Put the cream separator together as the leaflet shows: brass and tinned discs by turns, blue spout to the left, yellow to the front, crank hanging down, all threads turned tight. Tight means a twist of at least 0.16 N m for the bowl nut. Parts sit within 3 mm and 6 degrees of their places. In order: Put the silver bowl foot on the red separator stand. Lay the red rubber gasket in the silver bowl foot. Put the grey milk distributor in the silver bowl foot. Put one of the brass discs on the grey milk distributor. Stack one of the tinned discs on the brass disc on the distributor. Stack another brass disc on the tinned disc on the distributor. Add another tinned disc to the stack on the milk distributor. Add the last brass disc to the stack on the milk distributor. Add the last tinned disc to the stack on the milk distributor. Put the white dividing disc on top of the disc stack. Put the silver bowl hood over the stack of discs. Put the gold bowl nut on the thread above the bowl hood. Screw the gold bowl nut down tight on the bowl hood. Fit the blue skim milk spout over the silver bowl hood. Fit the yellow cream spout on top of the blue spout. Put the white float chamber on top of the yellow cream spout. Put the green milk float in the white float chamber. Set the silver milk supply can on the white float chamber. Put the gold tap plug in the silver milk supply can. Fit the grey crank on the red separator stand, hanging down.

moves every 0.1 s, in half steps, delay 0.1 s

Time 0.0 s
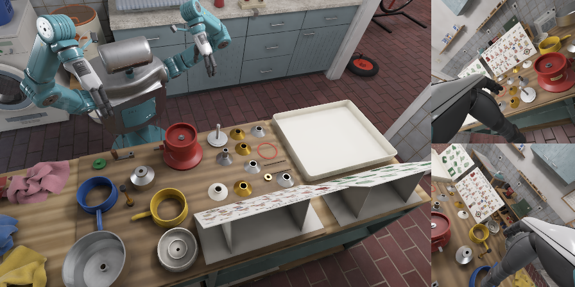C552 R414638393500600500560500420096t515488623i521606624m504606625e355647415 L491663478500600500440500580096t515512623i521394624m504394625e510663540

hold
R503504499500498500500
R517516497498486499500
R536538494497468501500
R555564495496450498500
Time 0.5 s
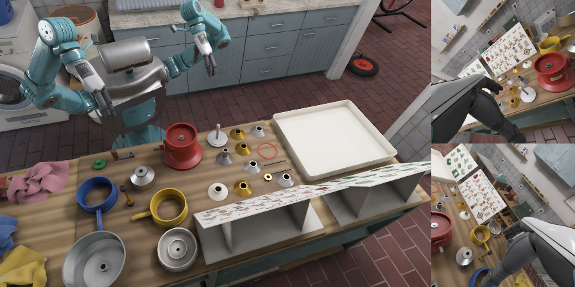C552 R415639392500600499563499423096t515488623i521606624m504606625e355648413 L491663478500600500440500580096t515512623i521394624m504394625e510663540

R565582501496436494500
R564590514496430489500
R555590530496430485500
R542582539497436483500e478574452
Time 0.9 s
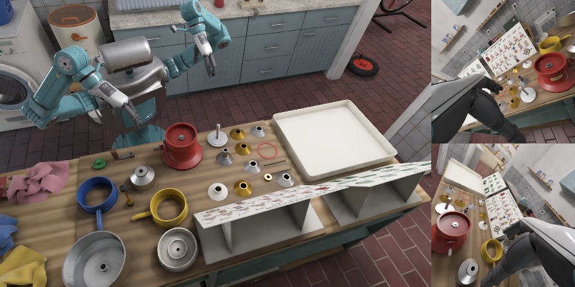C552 R429657394506600496592493461096t515488623i521606624m504606625e355660402 L491663478500600500440500580096t515512623i521394624m504394625e510663540

R528566539499448484500
R516544532500464487500
R508524517502480492500
R501508507
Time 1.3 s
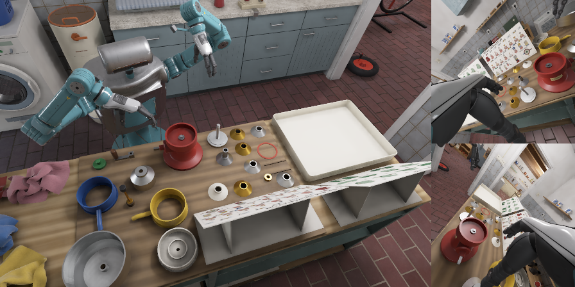C552 R435669401517599498598483493096t515488623i521606624m504606625e351673394 L491663478500600500440500580096t515512623i521394624m504394625e510663540

hold
R500500500
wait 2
L498502486499502502500
L492504446494508508500
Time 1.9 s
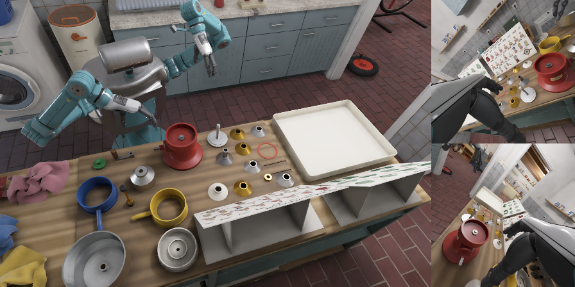C552 R435670401517598499598483495096t515488623i521606624m504606625e350675393 L491663478500600500440500580096t515512623i521394624m504394625e510663540

L485512390490514517500
L478522347487520523500
L471532337484520526500
L472532360485516524500
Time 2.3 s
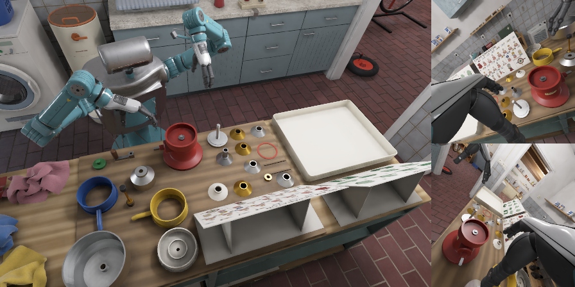C552 R435670401517598499598483495096t515488623i521606624m504606625e350675393 L488665458489599495448499585096t515512623i521394624m504394625e511663529

L482524410488510517500
L492510461
hold
hold
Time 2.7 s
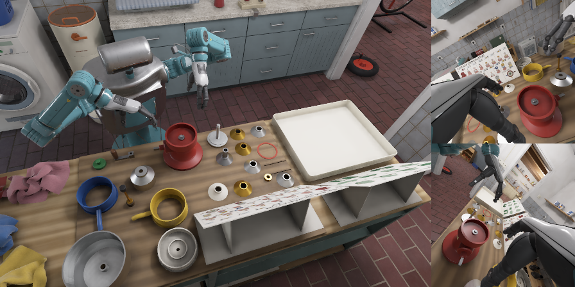C552 R435670401517598499598483495096t515488623i521606624m504606625e350675393 L484670437477597489455499589096t515512623i521394624m504394625e511667517

L500502500
hold
hold
Li501500500
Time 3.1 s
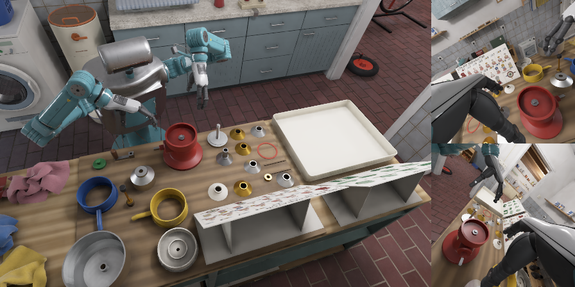C552 R435670401517598499598483495096t515488623i521606624m504606625e350675393 L483670437477597488455500589096t515512623i521394624m504394625e511667517

Li502500500m501500500
Li502500500m502500500
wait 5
L517492501502502496500t500495501i501509501m500506500
L538490500503506493500t500490501i501514501m500511500
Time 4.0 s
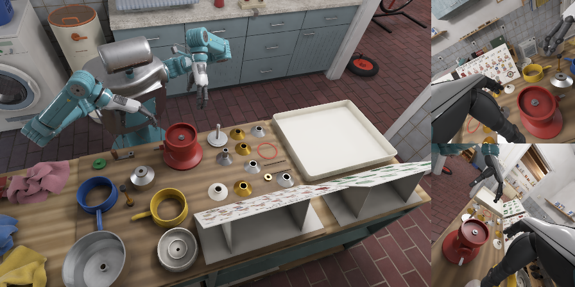C552 R435670401517598499598483495096t515488623i521606624m504606625e350675393 L484670437477597489455500589096t515512623i523395624m506394625e511667517

L555512499504508491500t500488501i500514500m500512500
L566542500506510487500t500487500i500511500m500512500
L567568502508510484500t500488500i500512500m500512500
L558582503506512483500t500488500i500513500m500512500
